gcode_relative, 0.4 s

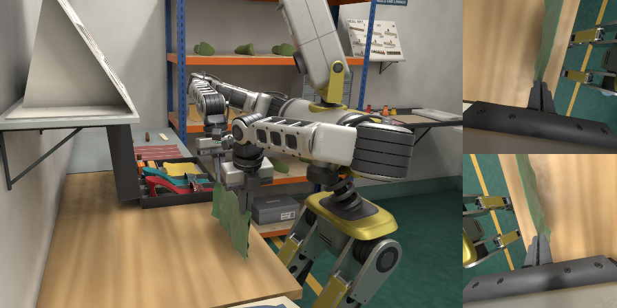R 313 -100 143, -4 20 -98, 99 -12 -6, 2. L 335 100 143, -9 -19 -98, -99 11 7, 2. Base. Camera 710 824 531, -40 -87 -30, -91 41 2

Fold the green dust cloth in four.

T1 G91 G1 X35.8 Y-7.8 Z-26.3 A1.5 B14.4 C0.7 S0.0
T2 G91 G1 X35.2 Y-7.5 Z-26.6 A2.0 B14.4 C0.4 S0.0
